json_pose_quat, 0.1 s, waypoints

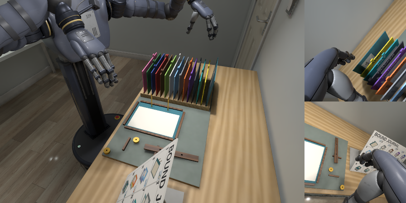R 441 -172 294, -1 0 -100, 100 0 -1, 96, tips 15 -12 123, 21 106 124, 4 106 125, -13 107 122, -28 104 102. L 519 324 290, -1 0 -100, -100 0 1, 96, tips 15 12 123, 21 -106 124, 4 -106 125, -12 -107 122, -28 -104 102. Base. Camera 861 -426 578, -49 58 -65, 77 63 -2
{"right": {"position": [0.441, -0.172, 0.294], "rotation": [0.003, -0.707, -0.707, 0.002], "gripper": 0.096, "thumb": [0.015, -0.012, 0.123], "index": [0.021, 0.106, 0.124], "middle": [0.004, 0.106, 0.125], "ring": [-0.013, 0.107, 0.122], "little": [-0.028, 0.104, 0.102]}, "left": {"position": [0.519, 0.324, 0.290], "rotation": [0.002, 0.707, -0.707, -0.003], "gripper": 0.096, "thumb": [0.015, 0.012, 0.123], "index": [0.021, -0.106, 0.124], "middle": [0.004, -0.106, 0.125], "ring": [-0.012, -0.107, 0.122], "little": [-0.028, -0.104, 0.102]}, "base": [0.000, 0.000, 0.000]}

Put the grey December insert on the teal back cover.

{"right": {"position": [0.436, -0.171, 0.296], "rotation": [0.000, -0.707, -0.707, 0.000]}, "left": {"position": [0.514, 0.325, 0.292], "rotation": [0.000, 0.707, -0.707, 0.000]}, "base": [0.000, 0.000, 0.020]}
